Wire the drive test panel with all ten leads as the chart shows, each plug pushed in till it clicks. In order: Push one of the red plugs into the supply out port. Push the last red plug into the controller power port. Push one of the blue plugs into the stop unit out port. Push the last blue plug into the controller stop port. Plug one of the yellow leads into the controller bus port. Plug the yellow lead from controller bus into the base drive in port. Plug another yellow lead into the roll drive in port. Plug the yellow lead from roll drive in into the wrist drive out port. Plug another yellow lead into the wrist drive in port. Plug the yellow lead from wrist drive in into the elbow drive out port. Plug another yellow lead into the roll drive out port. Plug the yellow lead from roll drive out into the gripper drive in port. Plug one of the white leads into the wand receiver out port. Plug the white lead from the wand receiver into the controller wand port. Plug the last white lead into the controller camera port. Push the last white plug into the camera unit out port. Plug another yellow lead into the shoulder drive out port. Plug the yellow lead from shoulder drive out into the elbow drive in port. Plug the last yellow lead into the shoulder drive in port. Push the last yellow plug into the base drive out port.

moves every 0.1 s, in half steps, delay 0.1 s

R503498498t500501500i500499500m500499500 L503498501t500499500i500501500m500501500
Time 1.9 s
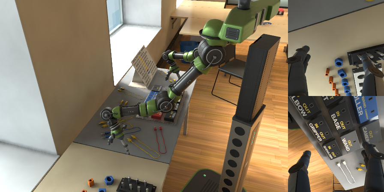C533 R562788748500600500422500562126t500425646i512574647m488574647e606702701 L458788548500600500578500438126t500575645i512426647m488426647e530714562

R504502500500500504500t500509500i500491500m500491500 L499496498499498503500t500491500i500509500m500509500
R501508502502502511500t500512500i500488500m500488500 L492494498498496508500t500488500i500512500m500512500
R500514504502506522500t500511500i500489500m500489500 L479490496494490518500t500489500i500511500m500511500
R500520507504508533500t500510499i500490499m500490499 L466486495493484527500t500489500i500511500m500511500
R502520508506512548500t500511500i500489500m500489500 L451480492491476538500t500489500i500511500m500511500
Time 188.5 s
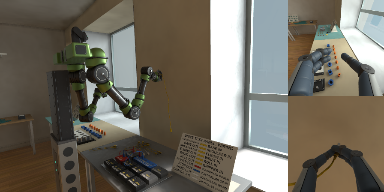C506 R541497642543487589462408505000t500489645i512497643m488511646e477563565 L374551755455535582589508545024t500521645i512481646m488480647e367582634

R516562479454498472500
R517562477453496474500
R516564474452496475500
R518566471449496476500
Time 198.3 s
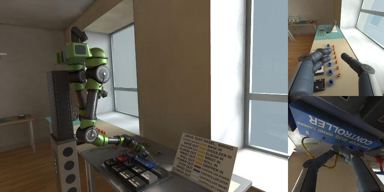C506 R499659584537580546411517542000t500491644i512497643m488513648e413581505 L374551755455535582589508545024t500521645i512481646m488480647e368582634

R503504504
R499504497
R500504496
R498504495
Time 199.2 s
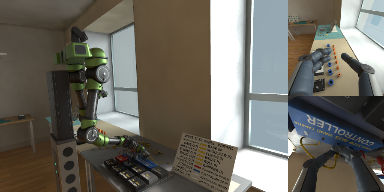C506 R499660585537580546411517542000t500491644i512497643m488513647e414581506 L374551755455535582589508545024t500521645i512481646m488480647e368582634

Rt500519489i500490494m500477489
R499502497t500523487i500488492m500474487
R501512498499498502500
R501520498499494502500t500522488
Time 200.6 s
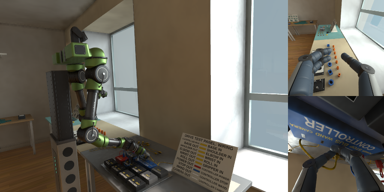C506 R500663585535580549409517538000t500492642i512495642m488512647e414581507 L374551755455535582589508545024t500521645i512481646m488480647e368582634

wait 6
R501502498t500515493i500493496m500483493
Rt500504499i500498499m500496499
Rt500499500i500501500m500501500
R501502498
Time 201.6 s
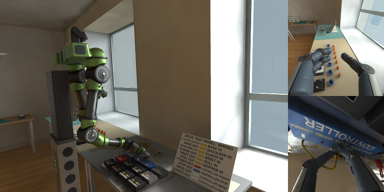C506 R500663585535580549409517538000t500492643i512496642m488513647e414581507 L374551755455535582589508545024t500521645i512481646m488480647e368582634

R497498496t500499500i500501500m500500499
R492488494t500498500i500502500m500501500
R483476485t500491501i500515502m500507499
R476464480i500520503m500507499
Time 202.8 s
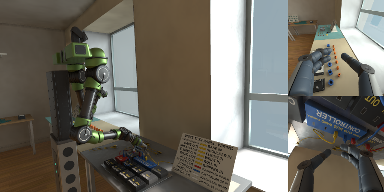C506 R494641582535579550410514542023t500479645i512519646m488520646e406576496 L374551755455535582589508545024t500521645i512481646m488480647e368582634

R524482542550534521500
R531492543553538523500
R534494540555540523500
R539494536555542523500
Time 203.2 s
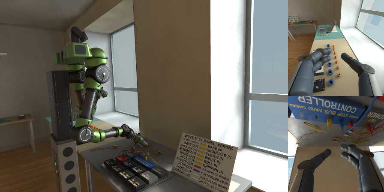C506 R497636588537569563418492557023t500479645i512520646m488520646e407578499 L374551755455535582589508545024t500521645i512481646m488480647e368582634

R542494533555544523500
R544492529555544523500
R548492525553546523500
R550492521553546523500
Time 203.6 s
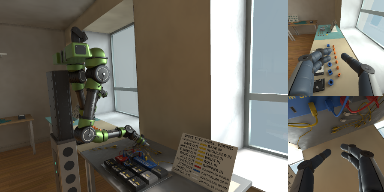C506 R504635594545553572436464567023t500479645i512520646m488520646e410580505 L374551755455535582589508545024t500521645i512481646m488480647e368582634

R551494515553546524500
R552494511551546524500
R552494507551548524500
R554494503551548524500
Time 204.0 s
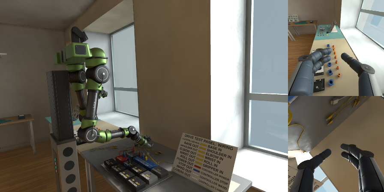C506 R512634598557539572459437566023t500479645i512520646m488520646e414582509 L374551755455535582589508545024t500521645i512481646m488480647e368582634

R555496499551548524500
R555498495549550523500
R554502492548550525500
R553504490548550525500
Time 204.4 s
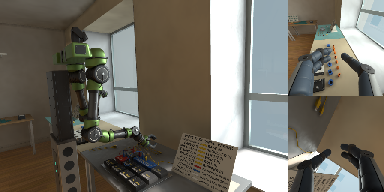C506 R522633598571528564484417553023t500479645i512520646m488520646e417583514 L374551755455535582589508545024t500521645i512481646m488480647e368582634

R553506485547550526500
R552508482545552526500
R549512481545552526500
R546514477545552526500
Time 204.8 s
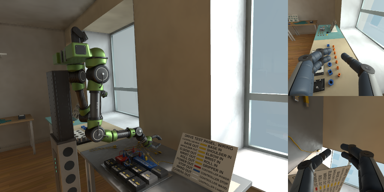C506 R530634596584524549509405531023t500479645i512520646m488520646e422584519 L374551755455535582589508545024t500521645i512481646m488480647e368582634

R542518476545552527500
R540518475545554527500
R538522476542554528500
R536524475542554528500
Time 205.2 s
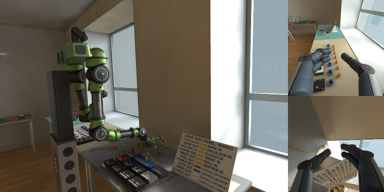C506 R538637592592527530527404502023t500479645i512520646m488520646e426585523 L374551755455535582589508545024t500521645i512481646m488480647e368582634

R532526475542554528500
R527526475542554528500
R524528478541554530500
R521528479539554529500
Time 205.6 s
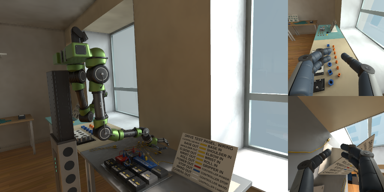C506 R543641588593536510537412471023t500479645i512520646m488520646e431585527 L374551755455535582589508545024t500521645i512481646m488480647e368582634

R516530481538554531500
R512530484538554531500
R509532486538554531500
R506530487537552530500
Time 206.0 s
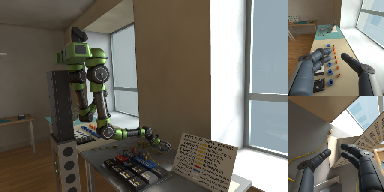C506 R546646585586551492538428442023t500479645i512520646m488520646e436585530 L374551755455535582589508545024t500521645i512481646m488480647e368582634

R503520493527538523500
R500510496
hold
R499500497
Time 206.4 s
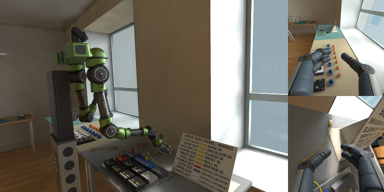C506 R547650583575564483531443424023t500479645i512520646m488520646e440584533 L374551755455535582589508545024t500521645i512481646m488480647e367582634

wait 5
R500500500
hold
hold
hold
R499506497511516510500
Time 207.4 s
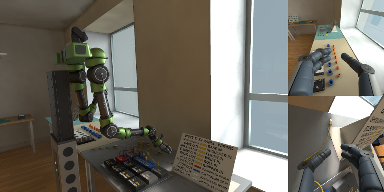C506 R547651584574565483531444423023t500479645i512520646m488520646e441584533 L374551755455535582589508545024t500521645i512481646m488480647e367582634

R499516497522534519500
R496522500532548530500
R495524502535552534500
R492520507536554537500
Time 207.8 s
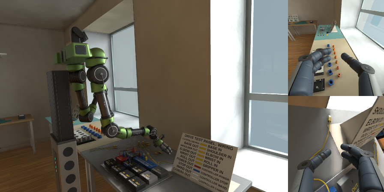C506 R546653583566572479524453415023t500479645i512520646m488520646e443584534 L374551755455535582589508545024t500521645i512481646m488480647e367582634

R490518511536554537500
R489514515536554537500
R487512518533552538500
R486508525533552538500
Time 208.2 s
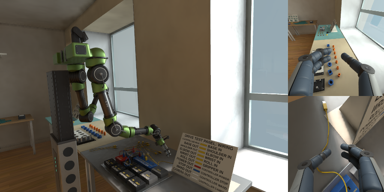C506 R545656585544587478504474404023t500479645i512520646m488520646e449583537 L374551755455535582589508545024t500521645i512481646m488480647e367582634

R486504526532552539500
R488502530532550539500
R488502530531548537500
R489506528527540532500
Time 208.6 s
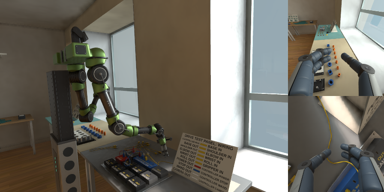C506 R542658589520597486480490403023t500479645i512520646m488520646e454581539 L374551755455535582589508545024t500521645i512481646m488480647e367582634

R491512524523532526500
R493516515516522518500
R496518509510514511500
R498514504
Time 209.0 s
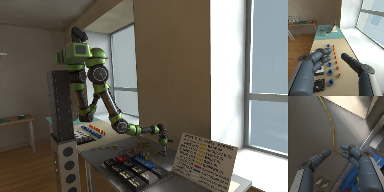C506 R540660594502600497462498407023t500479645i512520646m488520646e459579541 L374551755455535582589508545024t500521645i512481646m488480647e367582634

hold
hold
hold
hold
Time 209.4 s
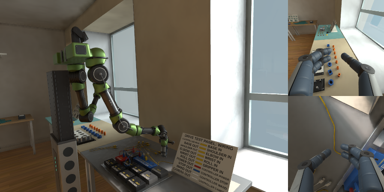C506 R540662595500600499459499409023t500479645i512520646m488520646e460579541 L374551755455535582589508545024t500521645i512481646m488480647e367582634

R499504497500502500500t500503500i500496500m500496500
R501512498500506500500t500502500i500498500m500498500
R504524500500510500500t500507498i500495499m500495499
R507536499503514499500t500501500i500499500m500499500
R507542499503514499500t500506498i500495498m500495498
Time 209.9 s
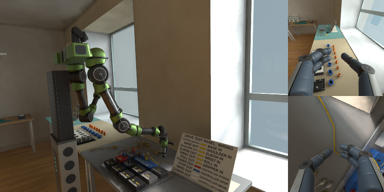C506 R541664595499600499457498410016t500483644i512517646m488517646e461579542 L374551755455535582589508545024t500521645i512481646m488480647e367582634

R507546499503514499500t500499501i500500501m500499500
R504544500t500503499i500497499m500497499
R503538499501506498500t500497501i500502501m500503501
R501530498t500498501m500501501
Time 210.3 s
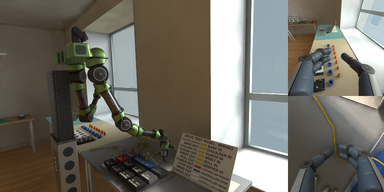C506 R542671595499600500451500413012t500485644i512515646m488515645e464577544 L374551755455535582589508545024t500521645i512481646m488480647e367582634

R499522497
hold
hold
hold
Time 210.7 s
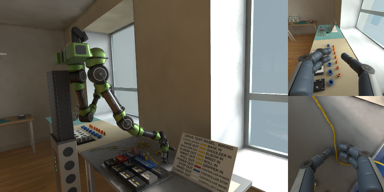C506 R542675595500600500450500413016t500483645i512516646m488516646e467576545 L374551755455535582589508545024t500521645i512481646m488480647e367582634

Rt500503500i500496500m500496500
Rt500504500m500495500
Ri500495500
Rt500504500i500495500m500495500
Rt500504500i500495500m500495500
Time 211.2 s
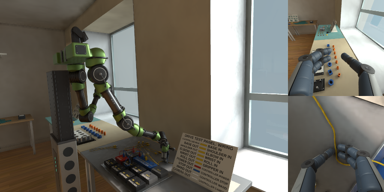C506 R542675595500600500450500413008t500486645i512512646m488512646e467576545 L374551755455535582589508545024t500521645i512481646m488480647e367582634

Rt500504500i500495500m500495500
Rt500504500i500495500m500495500
Rt500504500i500495500m500495500
Rt500504500i500495500m500495500
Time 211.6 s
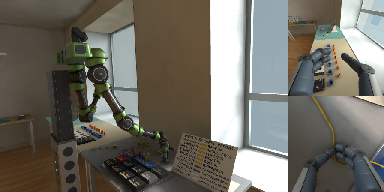C506 R542675595500600500450500413000t500491645i512507647m488506647e467576545 L374551755455535582589508545024t500521645i512481646m488480647e367582634

Rt500505500i500495500m500495500
Rt500505500i500495500m500496500
Rt500505500
Rt500504498i500496498m500496498
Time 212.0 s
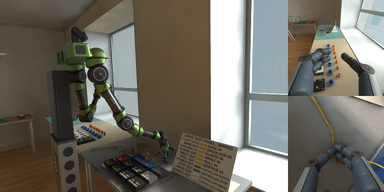C506 R542674595500600500450500413000t500493646i512503648m488503648e467576545 L374551755455535582589508545024t500521645i512481646m488480647e367582634

Rt500510495i500491496m500491496
Rt500515492i500487494m500487494
Rt500517491i500486493m500486493
Rt500516492
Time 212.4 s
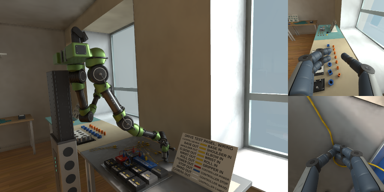C506 R542675595500600500450500413000t500495645i512501647m488502647e467576545 L374551755455535582589508545024t500521645i512481646m488480647e367582634

hold
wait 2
R498504499
hold
hold
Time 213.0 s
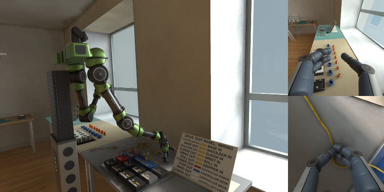C506 R542675595500600500450500413000t500495645i512501647m488501647e467576545 L374551755455535582589508545024t500521645i512481646m488480647e367582634

R496502500
R490502502
R481500507502498501500
R471502511501496503500
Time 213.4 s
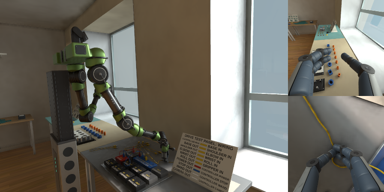C506 R542675595500600500450500413000t500496645i512501647m488501647e467576545 L374551755455535582589508545024t500521645i512481646m488480647e368582634

R459502516499492502500
R450500521500490500500
R444500525500490500500
R441502528500490500500
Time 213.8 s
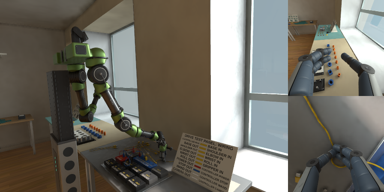C506 R536675598500600500453500412000t500496645i512501647m488501647e463577545 L374551755455535582589508545024t500521645i512481646m488480647e367582634

R441502528500488500500
R441502528500488500500
R441502528502488501500
R441502528501488503500
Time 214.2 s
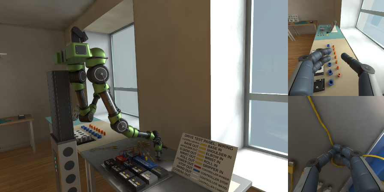C506 R528675603501600500459500409000t500496645i512501647m488501647e457580544 L374551755455535582589508545024t500521645i512481646m488480647e367582634

R441502528501488503500
R439502527499488502500
R442502526500490500500
R445502523500490500500
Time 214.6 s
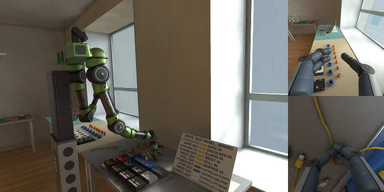C506 R519675607500600500464500407000t500496645i512501647m488501647e452581543 L374551755455535582589508545024t500521645i512481646m488480647e368582634

R456502519
R465502514501494503500
R476502509501496503500
hold
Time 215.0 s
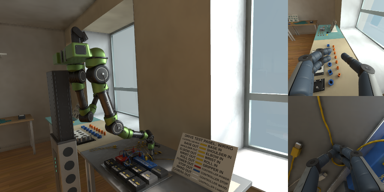C506 R513675610500600500468500405000t500496645i512501647m488501647e448582542 L374551755455535582589508545024t500521645i512481646m488480647e368582634

hold
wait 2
R499498497500500500500i500488494m500488494
Rt500508495i500494496m500494496
Rt500497499i500506499m500506499
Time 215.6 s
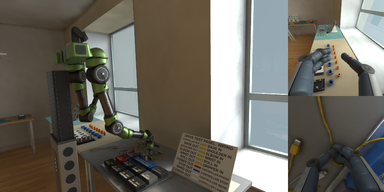C506 R512675611500600500469500405000t500496645i512501647m488501647e448582542 L374551755455535582589508545024t500521645i512481646m488480647e367582634

Rt500489500i500514500m500513500
Rt500487501i500514500m500513500
Ri500510501m500510501
Rt500496501
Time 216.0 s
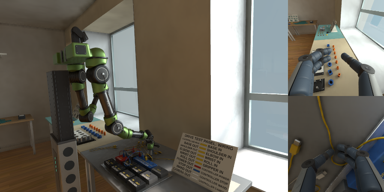C506 R512675611500600500469500405010t500485645i512513646m488512646e448582542 L374551755455535582589508545024t500521645i512481646m488480647e367582634

hold
Rt500496500i500505500m500505500
R498494499t500495500m500505500
R496486498t500495500
R496472498t500498500
